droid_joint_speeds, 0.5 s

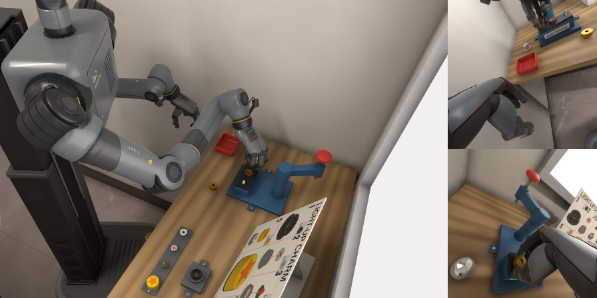R joints 44 2 -59 74 5 -110 114, 555 31 76, 0 0 -100, 59 -80 0, 21, tips 16 27 123, 25 65 124, 6 63 125, -13 40 67. L joints -42 12 -20 141 -7 -67 15, 314 236 44, -10 -1 -99, -99 -5 10, 40, tips 17 -18 123, 26 -75 124, 6 -75 125, -13 -40 67. Torso joints 727. Base. Camera 386 -759 932, 6 70 -71, 100 -2 6

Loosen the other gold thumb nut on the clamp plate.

[-0.05, 0.73, -0.27, 0.77, 0.19, 0.92, -1.13, 0.98, 0.006, 0.048, -0.015, -0.003, -0.019, -0.007, 0.000, -0.017, -0.011, 0.000, 0.000, -0.008, 0.00, 0.00, 0.00, 0.00, 0.00, 0.00, 0.00, 0.58, 0.000, 0.000, 0.000, 0.000, 0.000, 0.000, 0.000, 0.000, 0.000, 0.000, 0.000, 0.000, -0.001, 0.000, 0.000, 0.000]
